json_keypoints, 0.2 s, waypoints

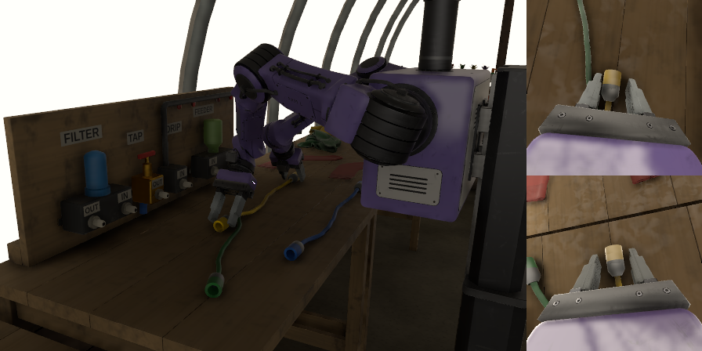R 525 -385 24, 4 -65 -76, -100 -6 0, 52. L 495 76 25, -3 64 -76, 100 4 0, 44. Base. Camera -117 974 432, 47 -84 -26, -87 -49 1
{"right": {"points": [520.1, -307.4, 115.7, 560.7, -382.6, 24.1, 489.2, -387.1, 24.2]}, "left": {"points": [497.9, -1.1, 116.3, 526.6, 77.5, 24.4, 462.4, 74.9, 24.7]}, "base": [0.0, 0.0, 0.000]}

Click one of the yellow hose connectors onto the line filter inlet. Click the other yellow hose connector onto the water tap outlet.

{"right": {"points": [520.3, -308.0, 113.7, 542.3, -384.3, 22.2, 508.0, -386.5, 22.2]}, "left": {"points": [497.6, -0.8, 114.2, 508.0, 77.0, 22.5, 481.2, 76.0, 22.5]}, "base": [-0.2, 0.0, 0.000]}
